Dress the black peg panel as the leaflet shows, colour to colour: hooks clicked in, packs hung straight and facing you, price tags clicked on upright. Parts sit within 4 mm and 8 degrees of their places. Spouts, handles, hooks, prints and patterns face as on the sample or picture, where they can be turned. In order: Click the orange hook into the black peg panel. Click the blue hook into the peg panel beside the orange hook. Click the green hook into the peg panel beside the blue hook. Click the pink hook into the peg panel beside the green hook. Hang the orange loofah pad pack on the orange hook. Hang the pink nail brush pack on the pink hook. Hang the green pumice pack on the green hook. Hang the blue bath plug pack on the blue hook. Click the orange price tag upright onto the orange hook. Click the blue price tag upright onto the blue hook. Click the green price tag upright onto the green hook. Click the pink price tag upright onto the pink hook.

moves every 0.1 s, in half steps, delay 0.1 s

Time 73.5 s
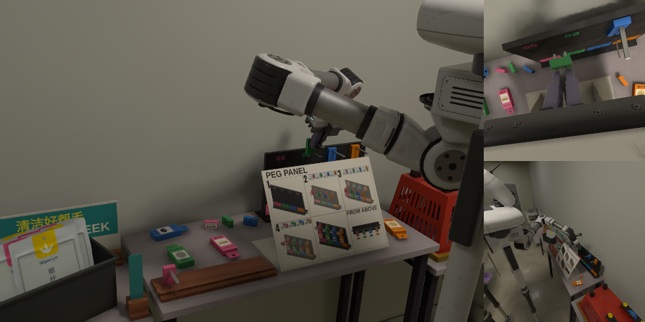C520 R557615602478586545590501543007e515547503

R507562541
R496554529
R493532517
R497512507
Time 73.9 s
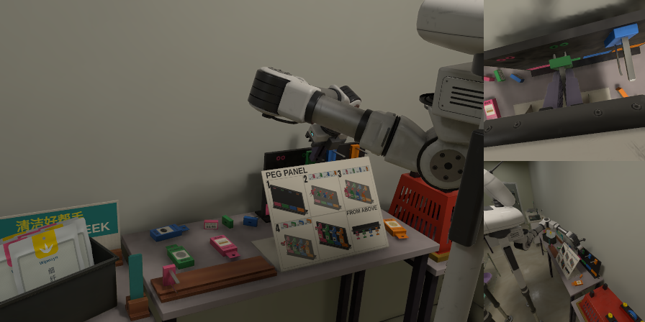C520 R557623607478586545590501543007e516553510

hold
hold
R498500501
R498500504
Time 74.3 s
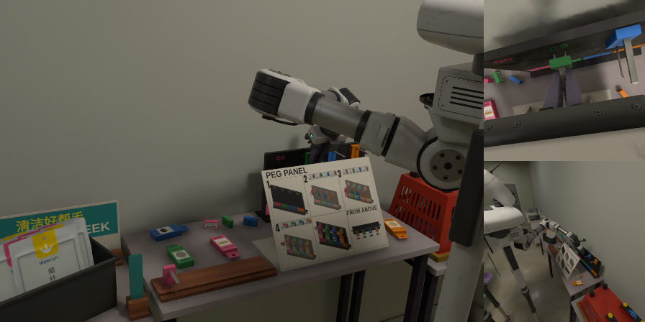C520 R557623608478586545590501543007e516554510

R498500504
R500500503501498502500
R498500504
R497500507
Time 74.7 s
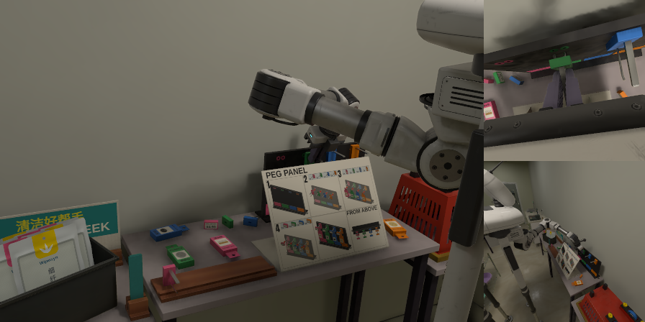C520 R556623608477586546590501544007e517554511

R494500509
R495500511
R494500512
R494500512
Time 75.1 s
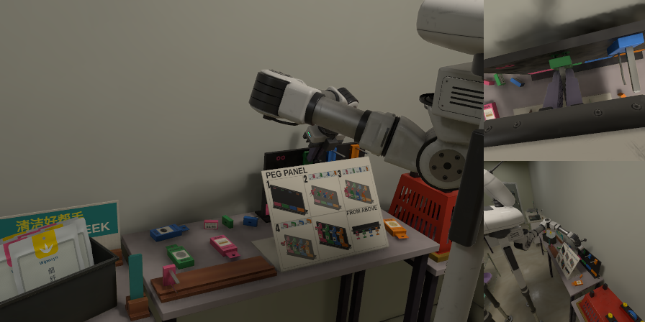C520 R555623610477586546590501544007e517554511

R494500512
R495500511
R493498515
R491498518
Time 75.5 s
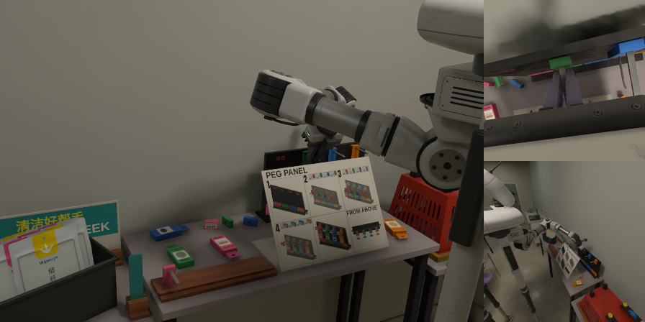C520 R555623611477587545590501544007e518554512

R488500521
R498502501500500500500
R498500501
R498500501500500500500
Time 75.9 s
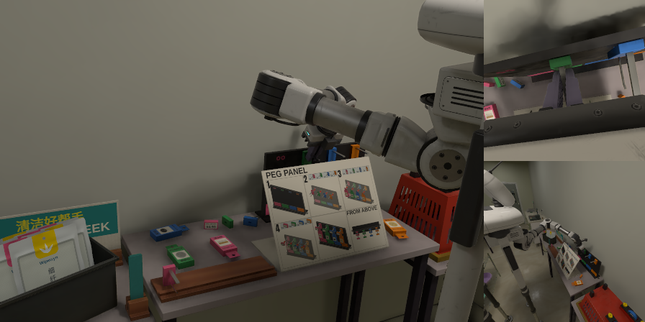C520 R555624611477586545590501544007e517554512

hold
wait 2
R500498500
R500498497
hold
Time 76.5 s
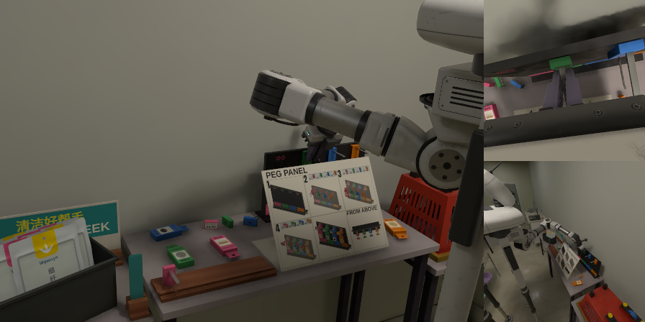C520 R555624611477586545590501544007e517554512

hold
R500498500
hold
hold
hold
R500500500
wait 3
R500500500500500500516
hold
hold
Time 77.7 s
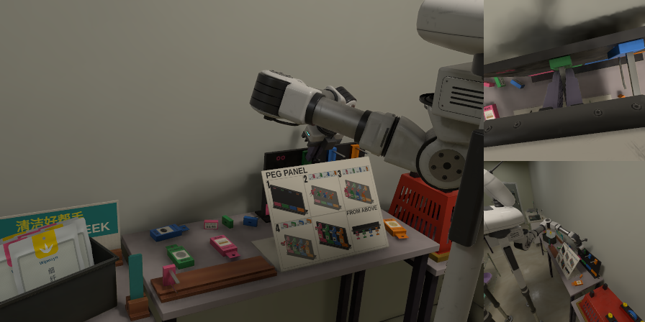C520 R555623611477586545590501544022e517555512

hold
hold
R503484491
R509460474
R497444446
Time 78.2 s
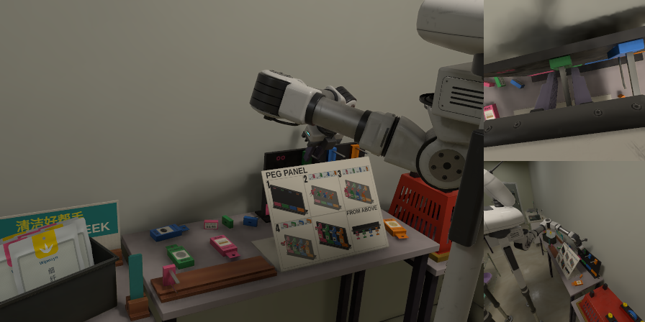C520 R555622610477586545590501544023e517552510

R472442417
R446452398
R433462390
R427472388
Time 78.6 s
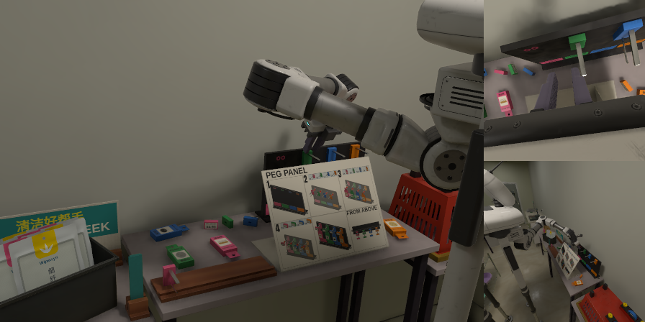C520 R549611593477586545590501544023e511546489

R422478388
R418486389
R415494391
R411506396
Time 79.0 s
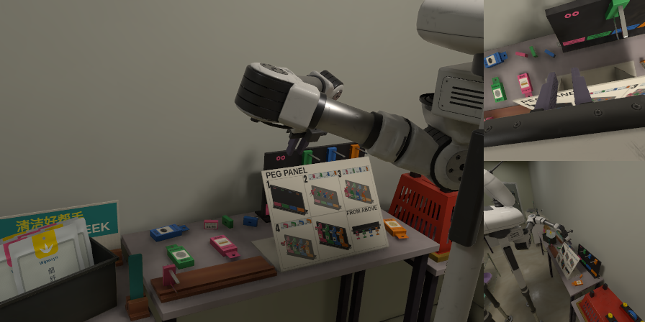C520 R533607571477587545590501544023e510545458

R409518400
R408528406e534526377
R406534407
R406542410499500498500
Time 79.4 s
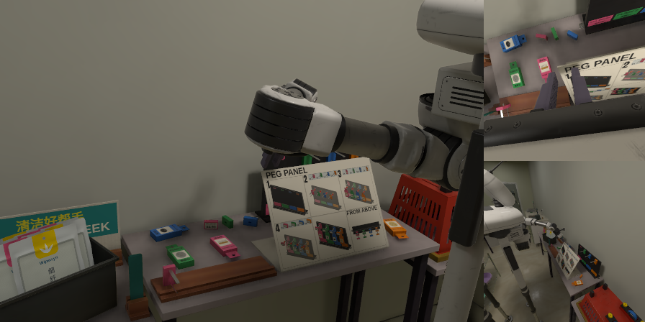C520 R512612548478587544590501543023e517551432

R407548411
R409556415
R412560415
R412562415
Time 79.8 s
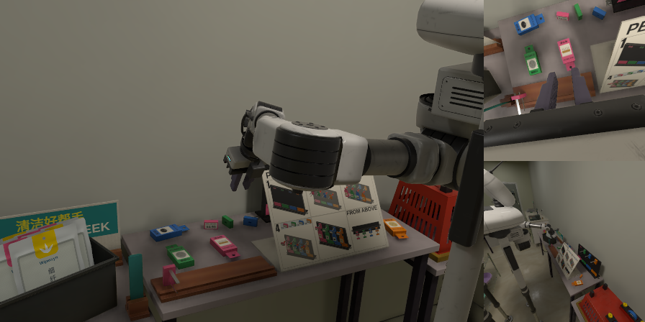C520 R494623530479587544590500543023e525560416

R413562414
R418564413
R423566410
R426568410
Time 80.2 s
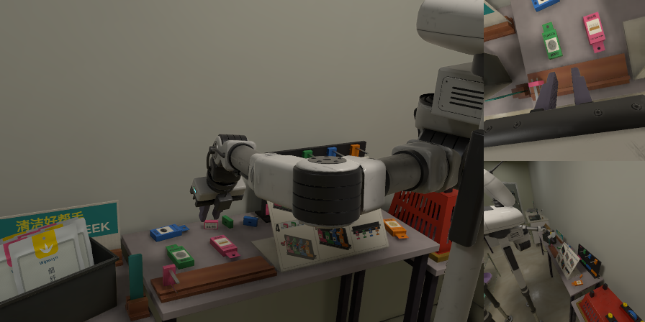C520 R479634514479587544590500543023e531569407

R431570411
R445568431
R466562458
R486546483
